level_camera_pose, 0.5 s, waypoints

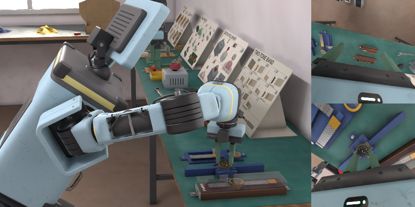R 218 642 1368, 0 100 0, 93 0 -38, 31. L -3 407 1747, 0 100 0, -13 0 99, 110. Base. Camera 693, 0 31 95, 100 0 0
R555660592500600500593500462031 L499602687500600500487500599110 B500500500

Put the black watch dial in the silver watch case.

R555663592500600500593500462000 B499500500
